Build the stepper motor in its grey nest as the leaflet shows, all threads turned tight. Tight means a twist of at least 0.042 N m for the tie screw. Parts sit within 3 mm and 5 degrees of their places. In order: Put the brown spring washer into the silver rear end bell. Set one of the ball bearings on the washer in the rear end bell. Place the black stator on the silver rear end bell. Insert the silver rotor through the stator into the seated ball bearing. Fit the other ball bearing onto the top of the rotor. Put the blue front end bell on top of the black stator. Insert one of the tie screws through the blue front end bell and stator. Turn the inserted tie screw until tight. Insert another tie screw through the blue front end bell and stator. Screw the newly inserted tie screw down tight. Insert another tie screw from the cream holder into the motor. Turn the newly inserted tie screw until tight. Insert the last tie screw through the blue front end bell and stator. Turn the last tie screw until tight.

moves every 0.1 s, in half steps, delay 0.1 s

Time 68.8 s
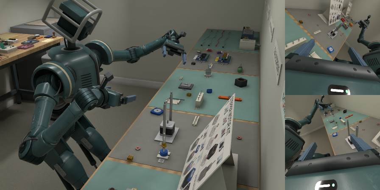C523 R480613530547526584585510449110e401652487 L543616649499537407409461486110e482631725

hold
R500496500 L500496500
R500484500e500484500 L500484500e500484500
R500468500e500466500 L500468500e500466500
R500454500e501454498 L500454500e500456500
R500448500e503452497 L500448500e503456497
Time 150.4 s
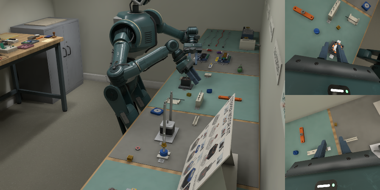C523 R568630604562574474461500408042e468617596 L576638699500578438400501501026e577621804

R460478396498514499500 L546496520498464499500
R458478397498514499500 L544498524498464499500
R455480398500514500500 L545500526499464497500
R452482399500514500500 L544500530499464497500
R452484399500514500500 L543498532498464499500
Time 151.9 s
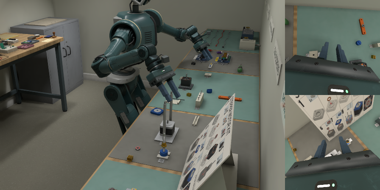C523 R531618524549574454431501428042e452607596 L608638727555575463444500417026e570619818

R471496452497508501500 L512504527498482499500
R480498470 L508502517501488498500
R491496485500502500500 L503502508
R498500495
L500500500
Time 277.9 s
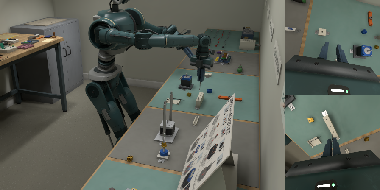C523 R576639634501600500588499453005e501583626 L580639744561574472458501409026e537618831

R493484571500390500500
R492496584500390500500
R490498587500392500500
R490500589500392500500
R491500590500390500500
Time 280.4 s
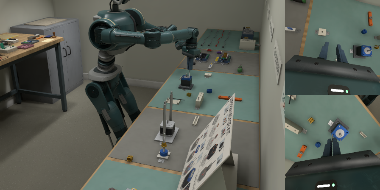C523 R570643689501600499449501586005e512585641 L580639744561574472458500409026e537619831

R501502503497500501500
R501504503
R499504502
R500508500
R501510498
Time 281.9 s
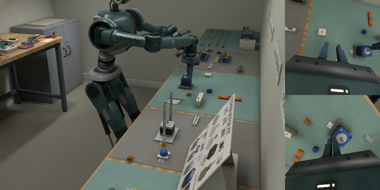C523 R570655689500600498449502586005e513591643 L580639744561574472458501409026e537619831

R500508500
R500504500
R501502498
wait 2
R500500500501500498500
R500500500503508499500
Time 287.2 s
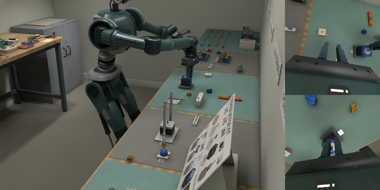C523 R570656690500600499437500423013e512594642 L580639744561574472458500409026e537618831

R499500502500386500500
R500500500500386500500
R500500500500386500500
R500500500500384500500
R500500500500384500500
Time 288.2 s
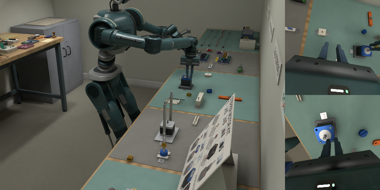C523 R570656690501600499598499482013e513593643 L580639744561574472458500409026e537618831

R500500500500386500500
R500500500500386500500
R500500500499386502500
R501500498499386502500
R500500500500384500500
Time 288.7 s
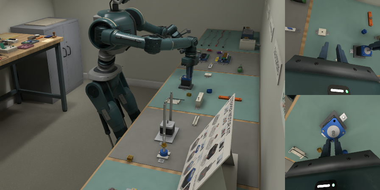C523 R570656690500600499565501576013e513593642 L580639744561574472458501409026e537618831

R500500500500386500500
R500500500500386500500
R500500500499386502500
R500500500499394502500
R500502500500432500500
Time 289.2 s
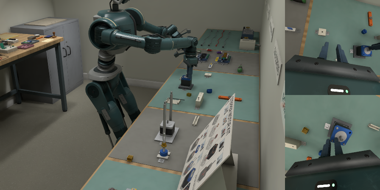C523 R570656690501600499468501595013e513592642 L580639744561574472458500409026e537618831

R500506500502474501500
R500508500
R501506503500500500500
hold
R500504500
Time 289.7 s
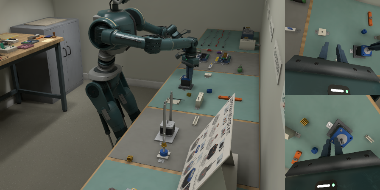C523 R570657690501600499449501586013e513593643 L580639744561574472458501409026e537618831

hold
hold
R500500500
R500498500500500500487
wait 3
R500498500500508500500
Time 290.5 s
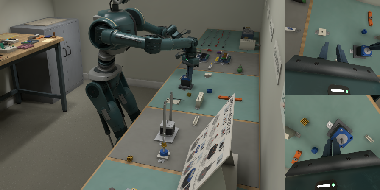C523 R570657690501600499449501586006e513593642 L580639744561574472458501409026e537618831

R500498500500546500500
R500498500500588500500
R500498500500610500500
R500498500500614500500e500494500
R500498500500614500500
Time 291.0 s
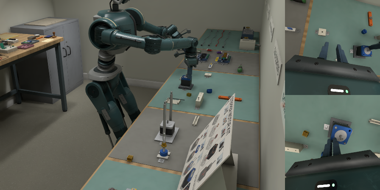C523 R570657690500600499500501600005e513593642 L580639744561574472458501409026e537618831

R499498502498614499500
R499498502498614499500
R499498502501614498500
R500498500501614498500
R500498500500616500500
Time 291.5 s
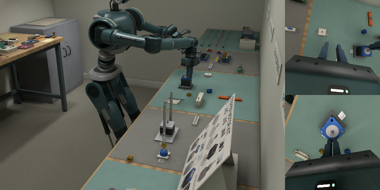C523 R570657690500600499586500551005e513593643 L580639744561574472458500409026e537618831

R501498503500614500500
R501498503501614498500
R500498500501614498500
R500498500500614500500
R500498500498614499500
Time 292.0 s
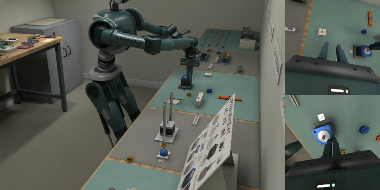C523 R570657690501600499588499452005e512593642 L580639744561574472458501409026e537618831

R500498500498614499500
R500498500500614500500
R500498500501616498500
R500498500499616497500e499494497
R500498500498614499500
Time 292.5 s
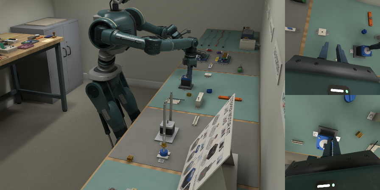C523 R570657690500600499503499400005e512594642 L580639744561574472458500409026e537618831

R500498500500614500500
R500498500500614500500
R500498500500614500500
R500498500500614500500
R500498500498614499500
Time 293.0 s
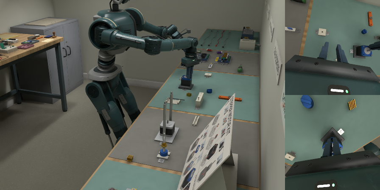C523 R570657690500600499415500447005e512594643 L580639744561574472458500409026e537618831

R500498500498614499500
R500498500500614500500
R501498498500608500500
R500498500500568500500
R500498500498526499510
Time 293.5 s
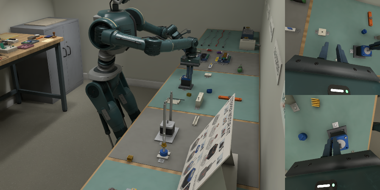C523 R570657690500600499410500544005e512595643 L580639744561574472458500409026e537618831

R500498500498504499507
hold
R498500499500500500500
hold
hold
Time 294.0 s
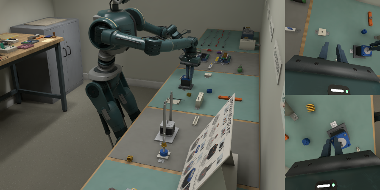C523 R570657690501600499416501554012e512595643 L580639744561574472458500409026e537618831

hold
hold
R500498500500492500500
R500498500500454500500
R500498500500412500500
R500500500500390500500
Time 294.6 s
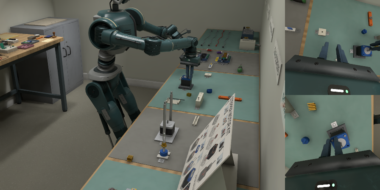C523 R570656690501600499410501543012e512595642 L580639744561574472458501409026e537618831

R500500500499386502500
R500500500499386502500
R500500500502386501500
R500500500502386501500
R500500500500384500500
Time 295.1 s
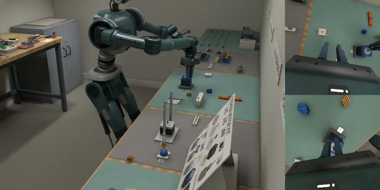C523 R570656690500600499416500446012e512594642 L580639744561574472458500409026e537618831

R500500500500384500500
R500500500500386500500
R500500500500386500500
R500500500500386500500
R500500500500386500500
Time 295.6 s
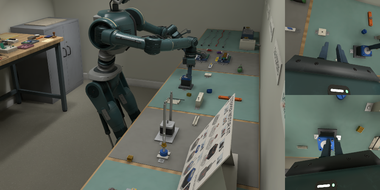C523 R570656690501600499505499400012e512594642 L580639744561574472458501409026e537618831

R500500500499386502500
R500500500499386502500
R500500500502386501500
R500500500502386501500
R500500500500384500500
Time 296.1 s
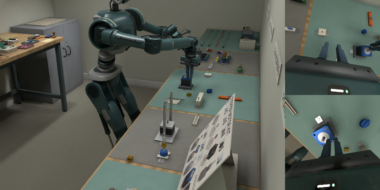C523 R570656690501600499588499453012e512593642 L580639744561574472458500409026e537618831

R500500500500384500500
R500500500500386500500
R501500498500386500500
R500500500499386502500
R500500500499386502500
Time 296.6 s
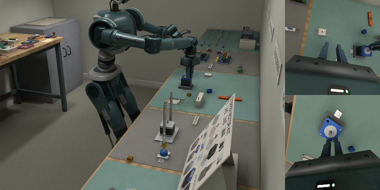C523 R570656690501600499585500553012e512593642 L580639744561574472458501409026e537618831

R500500500500386500500
R500500500500386500500
R500500500500386500500
R501500503499384502500
R500500500499392502500
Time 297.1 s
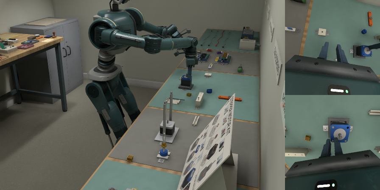C523 R570656690501600499498501600012e512593642 L580639744561574472458501409026e537618831

R500502500502432501500
R500502500502474501500
R500502500500496500500
hold
hold
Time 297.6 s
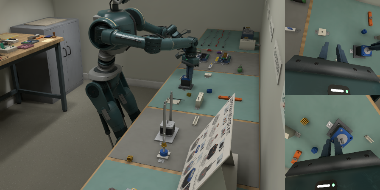C523 R570657690500600499449501586012e513593643 L580639744561574472458501409026e537618831

hold
R500500500500500500487
hold
hold
hold
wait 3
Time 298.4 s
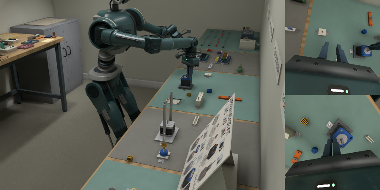C523 R570657690501600499449501586005e513593642 L580639744561574472458500409026e537618831

hold
R500500500500526500500
R500500500500570500500
R500500500500600500500
R500500500500612500500
R500500500500614500500
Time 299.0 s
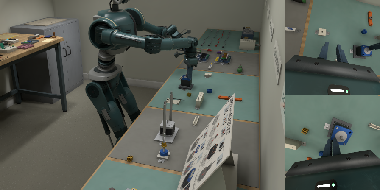C523 R570657690500600499489501599005e513593643 L580639744561574472458501409026e537618831

R500500500498614499500e500492500
R500500500498614499500
R500500500500614500500
R500500500501616498500
R500500500501614498500
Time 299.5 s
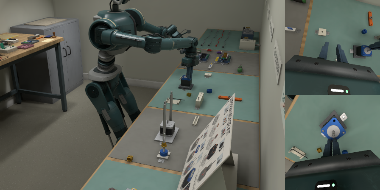C523 R570657690500600499580501560005e513592643 L580639744561574472458501409026e537619831

R500500500500614500500
R500500500500614500500
R500500500498614499500
R500500500498614499500
R500500500500614500500
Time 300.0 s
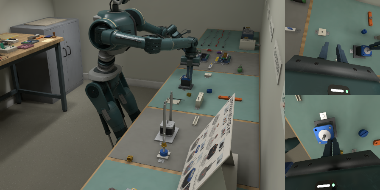C523 R570657690501600499592499462005e513593643 L580639744561574472458500409026e537619831

R500500500500616500500
R500500500500616500500
R500500500498614499500
R500500500499614497500
R500500500499614497500
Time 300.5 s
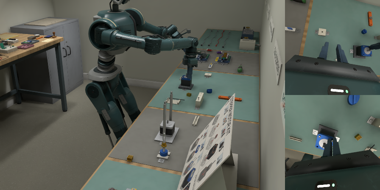C523 R570657690500600499514499401005e513593643 L580639744561574472458500409026e537619831

R500500500500614500500
R500500500500614500500
R500500500500614500500
R500500500500614500500
R500500500500616500500
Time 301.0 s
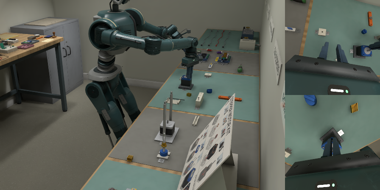C523 R570657690500600499422500438005e513594643 L580639744561574472458500409026e537619831

R500500500500614500500
R500500500500614500500
R500500500498614499500
R500500500498590499500
R500500500500546500500
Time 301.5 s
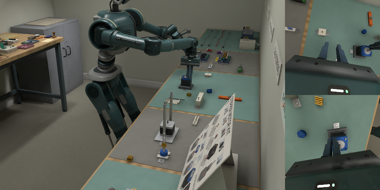C523 R570657690500600499407501536005e512595643 L580639744561574472458501409026e537619831

R500500500500512500510
R500500500500502500508
hold
hold
hold
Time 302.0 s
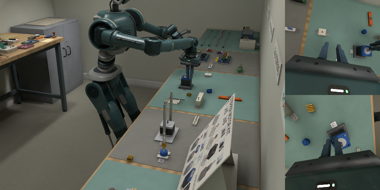C523 R570657690500600499416501554013e512595643 L580639744561574472458501409026e537619831

hold
R500498500
R500496500500492500500
R500498500500452500500
R500500500500412500500
R500500500500390500500
R500500500500386500500
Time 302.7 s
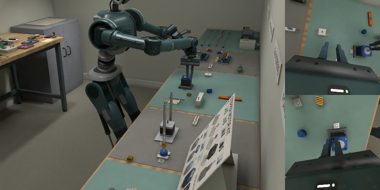C523 R570657690500600499401501515013e512595643 L580639744561574472458500409026e537619831

R500500500502386501500
R500500500502386501500
R500500500500386500500
R500500500500386500500
R502498501500384500500
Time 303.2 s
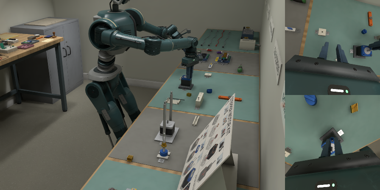C523 R570657690501600499437500422013e512594642 L580639744561574472458501409026e537619831

R502498501500384500500
R500500500500386500500
R500500500500386500500
R500500500500386500500
R500500500500386500500
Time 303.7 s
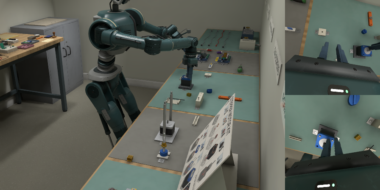C523 R570656690501600499535499406013e512594642 L580639744561574472458501409026e537619831

R500500500499386502500
R500500500499386502500
R500500500500386500500
R500500500502386501500
R500500500502386501500
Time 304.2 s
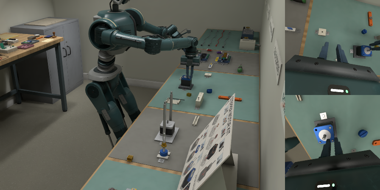C523 R570656690501600499598499483013e513593643 L580639744561574472458500409026e537619831

R500500500500384500500
R500500500500384500500
R500500500499386502500
R500500500499386502500
R500500500500386500500
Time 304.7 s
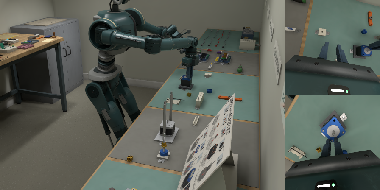C523 R570656690500600499565501576013e513593643 L580639744561574472458501409026e537619831

R500500500500386500500
R500500500500386500500
R500500500499386502500
R500502500499392502500
R500502500500432500500
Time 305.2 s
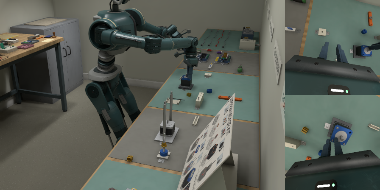C523 R570656690500600499467501595013e513593643 L580639744561574472458501409026e537619831

R500502500500474500500
hold
hold
R500502500
R500502500502500501487
hold
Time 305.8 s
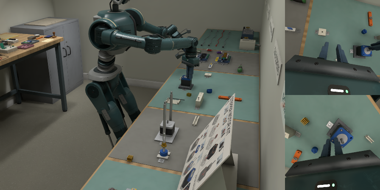C523 R570657690501600499449502586013e513593643 L580639744561574472458500409026e537619831

hold
hold
R500500500498508499500e500490500
R500500500498546499500
R500500500500588500500
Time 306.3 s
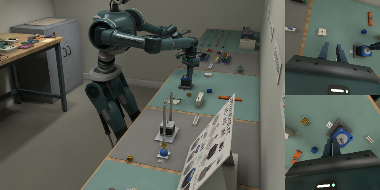C523 R570657690500600499450501587005e513592643 L580639744561574472458501409026e537619831

R500500500500610500500
R500500500501614498500
R500500500501614498500
R499500502500614500500
R499500502500614500500
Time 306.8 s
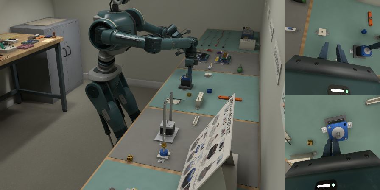C523 R570657690501600499539500592005e513592642 L580639744561574472458501409026e537619831

R499500502500614500500
R499500502500614500500
R499500502500614500500
R499500502501616498500
R499500502501614498500
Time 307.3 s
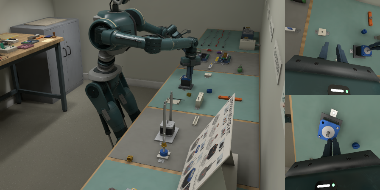C523 R570657690500600499599500513005e513593643 L580639744561574472458501409026e537619831

R499500502500614500500
R499500502500614500500
R501500503500614500500
R500500500500614500500
R500500500500616500500
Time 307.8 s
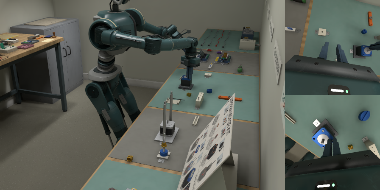C523 R570657690500600499562499421005e513593643 L580639744561574472458501409026e537619831

R500500500498614499500
R500500500498614499500
R500500500498614499500
R500500500501616498500
R500500500501616498500
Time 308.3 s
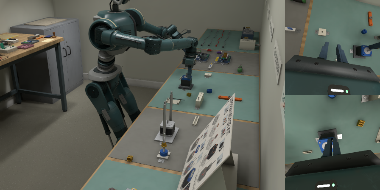C523 R570657690500600499463499407005e513594643 L580639744561574472458500409026e537619831

R500500500500614500500
R500500500499614502500
R501500498498614499500
R501500498498614499500
R501500498500616500500
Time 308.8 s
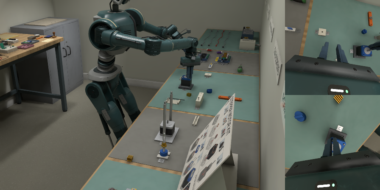C523 R570657690501600499401500485005e512595643 L580639744561574472458500409026e537619831

R500500500500608500500
R500500500500568500500
R500500500500526500510
R500500500500504500508
hold
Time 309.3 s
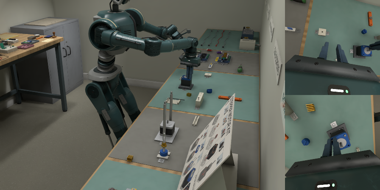C523 R570657690500600499416501554011e512596643 L580639744561574472458500409026e537619831

hold
R500500500500500500500
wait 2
R500500500500466500500
R500500500500434500500
R500500500500418500500
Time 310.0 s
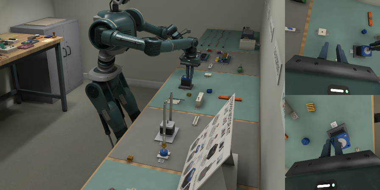C523 R570657690500600499411501546013e512596642 L580639744561574472458501409026e537619831

R500500500500424500500
R500500500500452500500
R500500500500482500500
hold
R500500500500500500487
